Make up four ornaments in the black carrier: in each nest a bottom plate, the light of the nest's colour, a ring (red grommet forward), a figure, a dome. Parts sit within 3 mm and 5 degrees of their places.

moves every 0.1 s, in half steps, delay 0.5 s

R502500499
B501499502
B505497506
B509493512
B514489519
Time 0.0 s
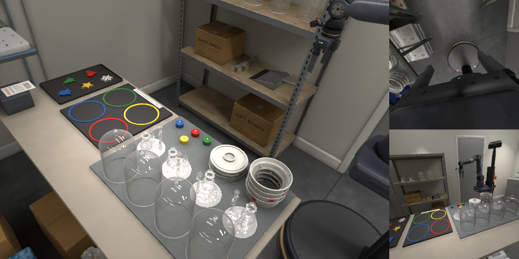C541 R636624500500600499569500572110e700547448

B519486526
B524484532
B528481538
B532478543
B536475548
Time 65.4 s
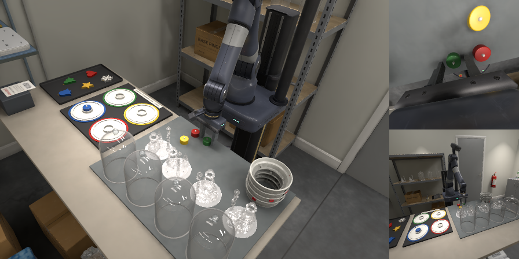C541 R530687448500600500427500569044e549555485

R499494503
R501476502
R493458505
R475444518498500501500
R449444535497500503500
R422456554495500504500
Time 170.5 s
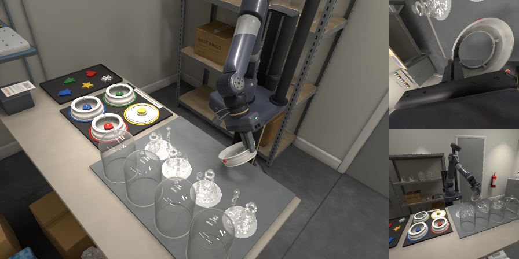C541 R561657408544580458442560555003e556552490

R490506512462498461500
R496512506464500462500
R500514504463500460500
R501516502464500462500
R501520502466500466500
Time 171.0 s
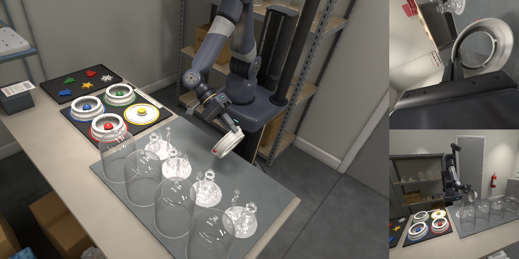C541 R548650420566541437471591528003e540555491

R501524504473500474500
R500528504485500484500
R500520504493500492500
R498504505
R495496508503498503511
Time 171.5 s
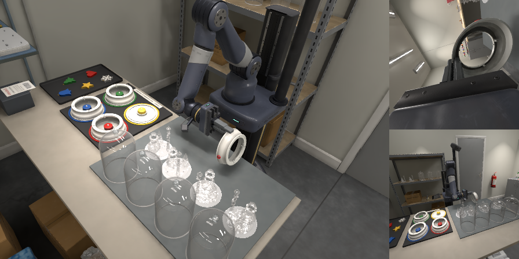C541 R546653422572487432509599491003e515581472

R490496512510498509500
R487502516514500514515
R487506516519500521500
R488512513522500524511
R488516513525500525500
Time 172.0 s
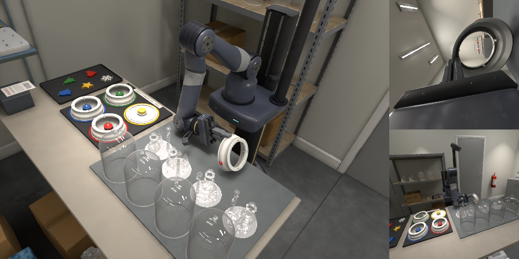C541 R546658422569472434520596480003e511591467

R487520516525500527512
R488522513525500527500
R489524511525500527510
R491528510525500527500
R492534512525500527507
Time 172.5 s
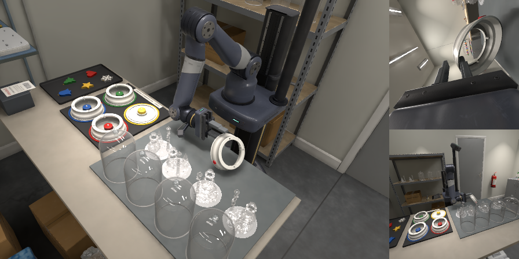C541 R542659426572492432505600494032e512581476

R491538510525500527500
R491540510526500529500
R491538510526500529500
R493536509525500527500
R492534507525500527500
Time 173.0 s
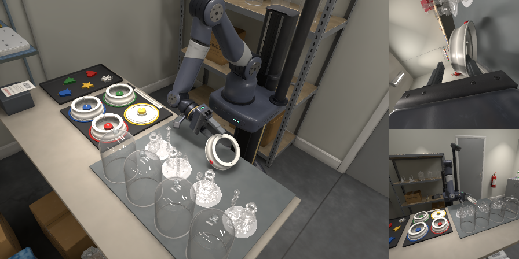C541 R539667429569530434478595520057e520569484

R492530507525500525500
R495526508524500523500
R493520509522500524500
R490512512522500524500
R485508517522500524500
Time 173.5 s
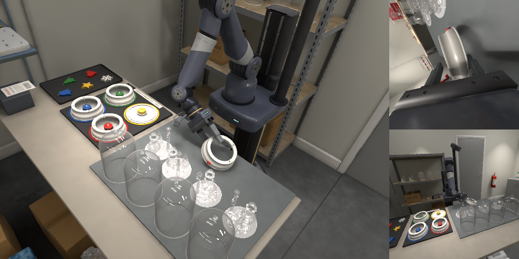C541 R537678431558561445456579542060e527564485

R483506517522500524500
R482506515521500522500
R483506517517500517500
R483502517511500511500
R483500517504500505500
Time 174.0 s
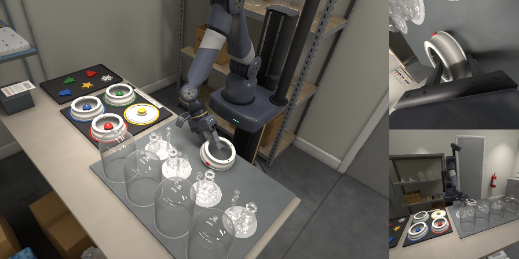C541 R534684434541582461440557557060e536560485

R485492517501500502500
R490480512
R495478508
hold
hold
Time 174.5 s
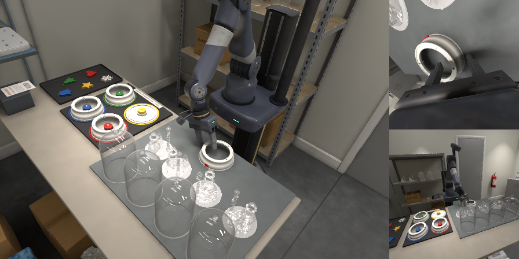C541 R529685438528593474433538564059e539558486

hold
hold
hold
hold
R502500499
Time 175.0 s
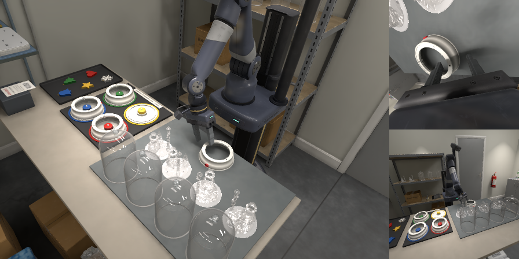C541 R527682440527593474433538564059e540556489

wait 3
R501478502505498507503
R504458499512494515500
R516456485516492520500
R528468472519490521500
R543492460519488523500
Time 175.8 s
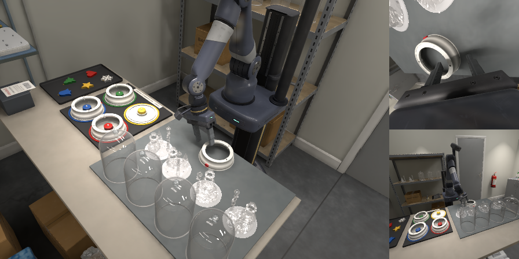C541 R528682440527593474433538564059e540556489

R547512454520488524500
R537524462517490521500
R521524477510494515500
R510514492505498507500
hold
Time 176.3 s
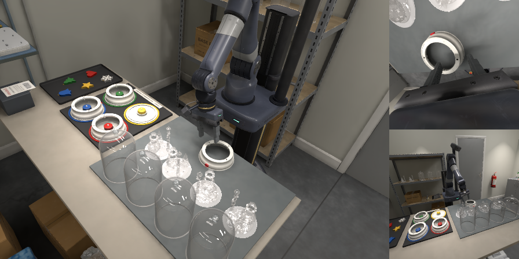C541 R532674435514598488424518562062e551553489

R501500502
hold
hold
hold
R499502503
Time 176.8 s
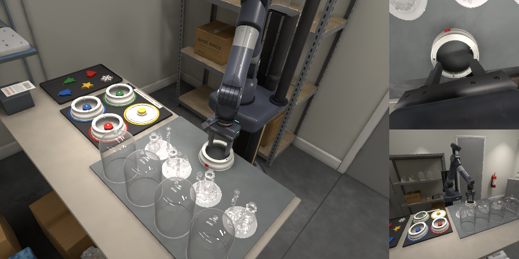C541 R539679428500600500419500558062e555556481

R498506505
R498508505
R498510505
R499510503
R498510501
R500510500
R501510502
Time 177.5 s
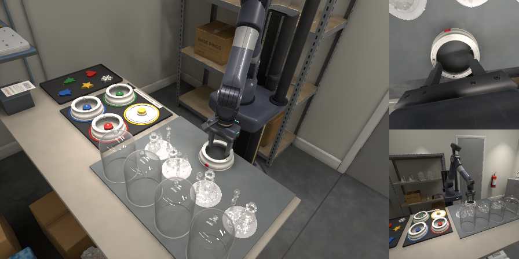C541 R539680429500600500419500558062e555557480

R499510503
R499510503500500500517
hold
hold
hold
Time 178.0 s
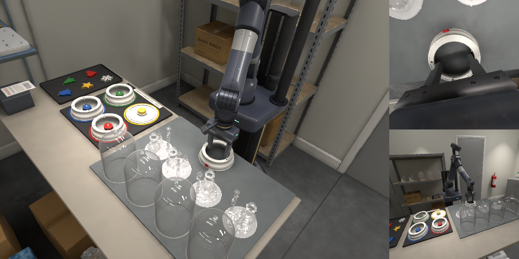C541 R539683429500600500419500558062e554558478

hold
hold
hold
hold
hold
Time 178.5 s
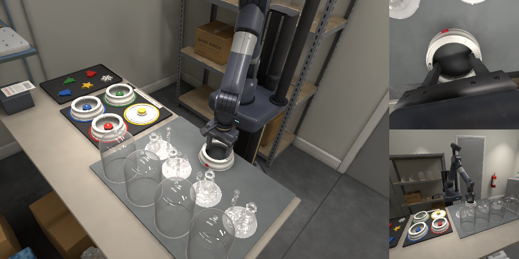C541 R539685429500600500419500558072e554559477

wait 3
R499488503
R499476503500502500500
R499464503500518500500
R495452504500534500500
R486436509500550500500
R479428517500562500500
R466430528500566500500
R454440537500566500500
R444454543500566500500
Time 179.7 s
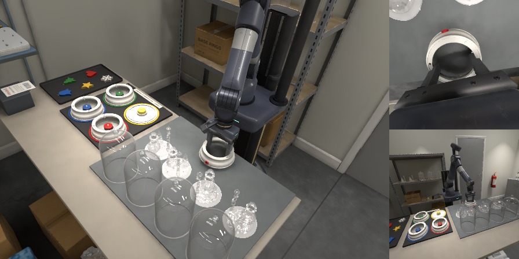C541 R539680429500600500422500563072e555557480

R438468545500566500500
R435482549500566500500
R434490551500566500500
R432496552501566502500
R432502552501566502500
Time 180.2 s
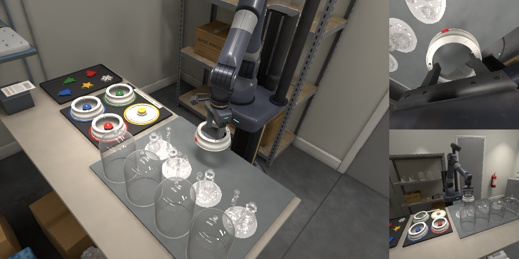C541 R530662435500600500473500596072e556550497

R432508552500564500500
R434510551500566500500
R434512551501566502500
R433512549501566502500
R433514549500566500500
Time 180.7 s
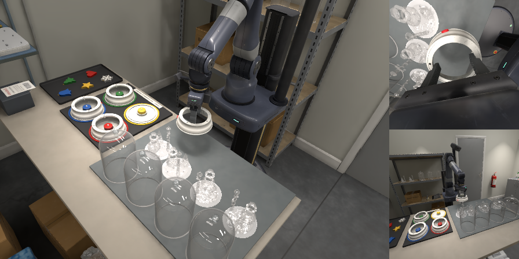C541 R514658447500600500529500596072e553549502

R433514549500564500500
R434516551501564502500
R436516550501566502500
R435520549501566502500
R435522549501564502500
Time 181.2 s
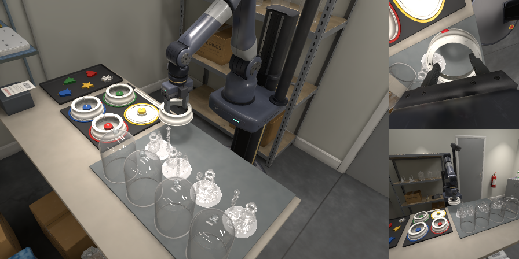C541 R495661460500600500580500560072e545550503

R435526549500566500500
R441530546500566500500
R446538542501564502500
R454542537501560502500
R469540525499548503500
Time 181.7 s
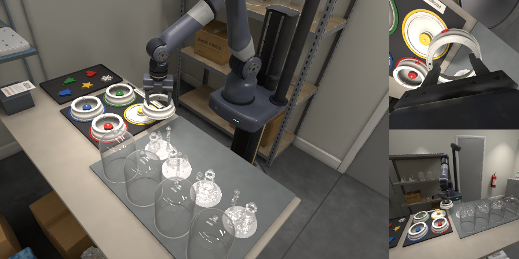C541 R477666473500600500600500502072e534554504

R485532512498532501500
R495516504500516500500
hold
hold
hold
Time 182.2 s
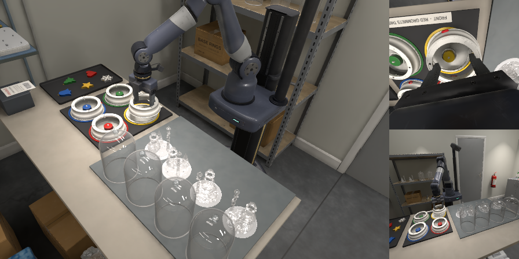C541 R461675485500600500583500444072e520561506

hold
hold
hold
hold
hold
hold
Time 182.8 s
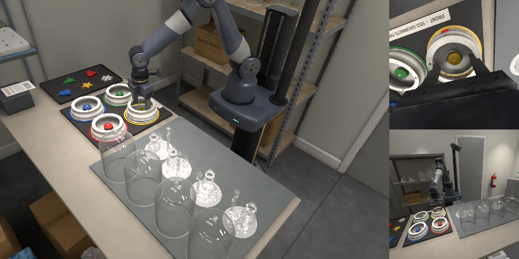C541 R459680486500600500573500432072e516563505

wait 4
R500500500
R497504499
R497506497
R499508498
R502510499
R503510501
R501508502
hold
hold
hold
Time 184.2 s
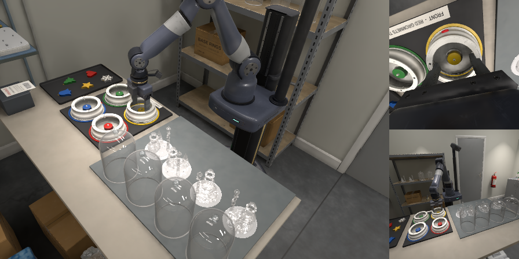C541 R458681486500600500573500432072e515564505

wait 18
R502500499500500500490
hold
hold
hold
R501492502
R501472502
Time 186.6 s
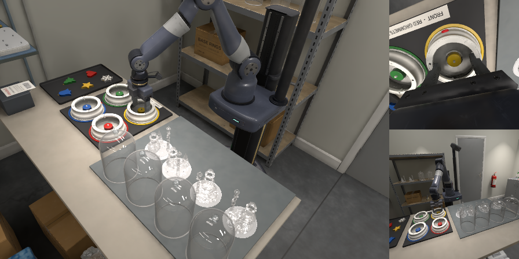C541 R458683486500600500573500432072e514565505

R501456497500492500490
R505452485500470500500
R511456472500448500500
R517462459500436500500
R519470450500432500500
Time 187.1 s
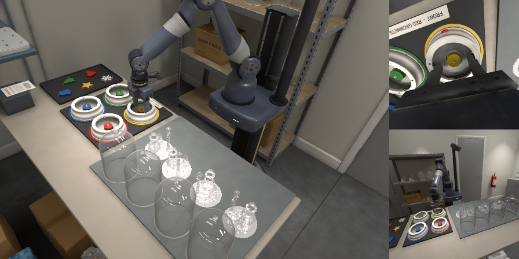C541 R458682486500600500573500432062e515564505

R519474443500430500500
R521478443500430500500
R521482443500430500500
R521484443500430500500
R521484443500432500500
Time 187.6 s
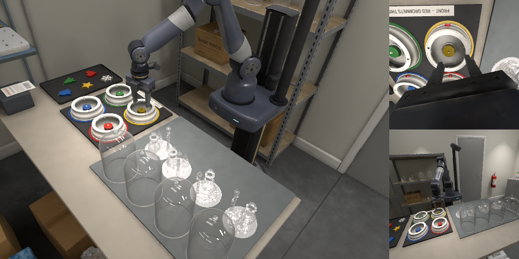C541 R461670479500600500594500466052e523560503

R523486442499430498500
R523488442499430498500
R521488443500430500500
R521488443500432500500
R523490442500430500500
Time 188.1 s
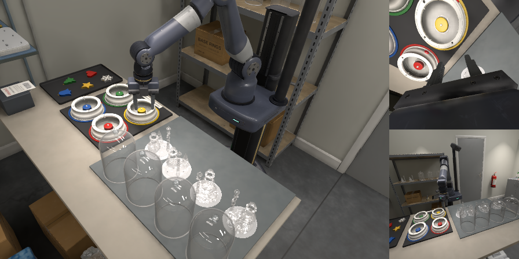C541 R466666465500600501597500525052e526559499

R523494442498430501500
R523496442499430498500
R521504443499432498500
R517512450500440500500
R511516468500454500500
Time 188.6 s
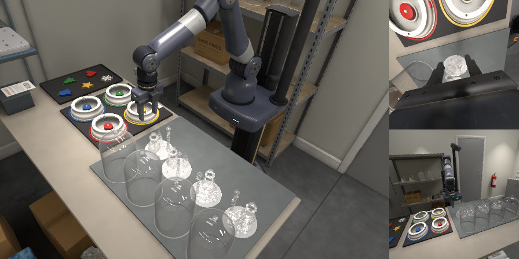C541 R472662448500600501561500579052e529560492

R507518484500468500500
R501510497498484501500
R501502502
hold
hold
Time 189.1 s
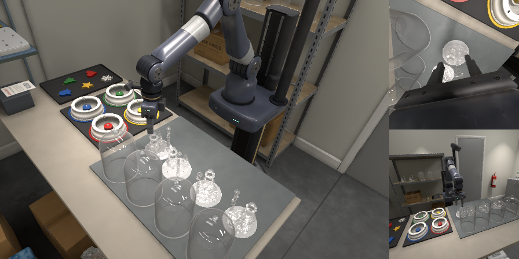C541 R478663432500600500498500600052e529563483

R501500502
R503504503
R503510503
R503510503500498500500
R503510503
R503510503
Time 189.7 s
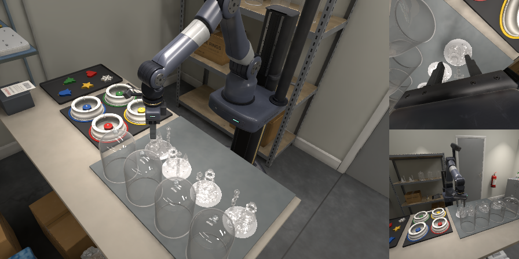C541 R478665431500600500487500599052e529564483

R503510501
R501510502
R501510502
R501510502
R501510502
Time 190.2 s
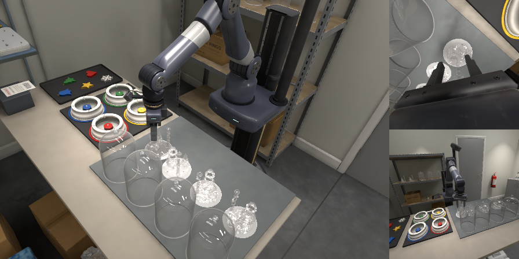C541 R479668431500600500486500599052e529564482

R501510502
R501510502
R501510502
R501510502
R501510502
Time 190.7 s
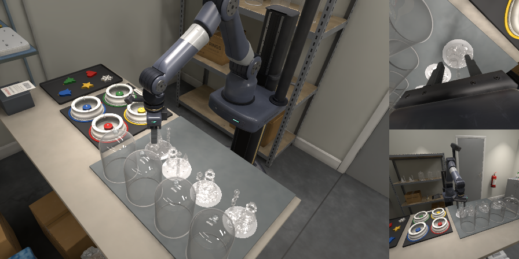C541 R479671431500600500486500599052e528565481

R501508502
hold
hold
hold
R501498502500500500460
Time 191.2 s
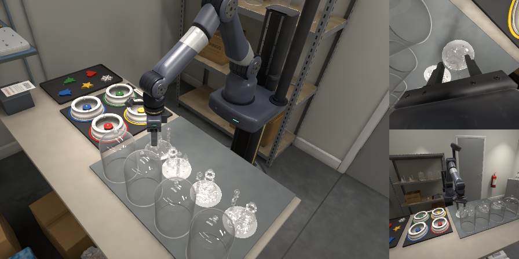C541 R479674431500600500486500599052e527567480

R501498502500500500460
R501498502500500500460
R501498502500500500460
hold
hold
hold
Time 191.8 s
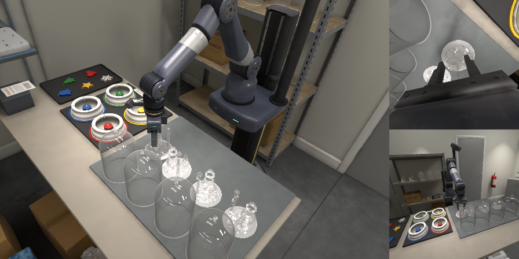C541 R479675431500600500486500599044e527567480

hold
R501490502
R501478502500496500500
R496462506500482500500
R487448511500464500500
R469444525500448500500
R451446540500438500500
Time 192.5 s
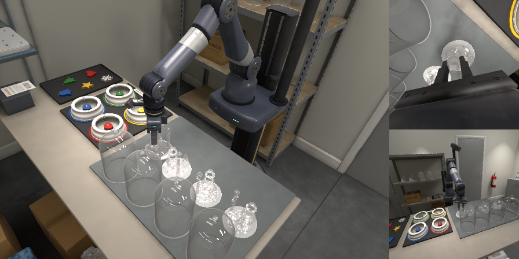C541 R479675431500600500486500599028e527567480

R438456550500432500500
R432466552500430500500
R429476555502430499500
R427482556503430501500
R427488556501430502500
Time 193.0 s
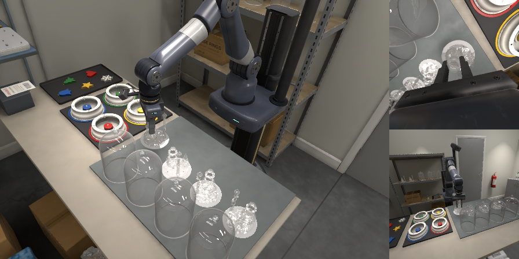C541 R472662436500600500451500587028e527563486

R428490558500430500500
R428492558500430500500
R427496556500430500500
R427498556501430502500
R427498556501430502500
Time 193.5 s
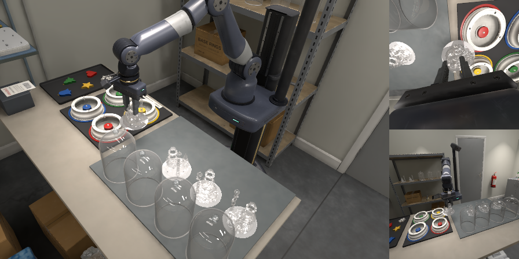C541 R455656448500600500411500545028e521565491

R427498556501430502500
R428500558500430500500
R430502557502430499500
R429506555501430502500
R432512552501432502500
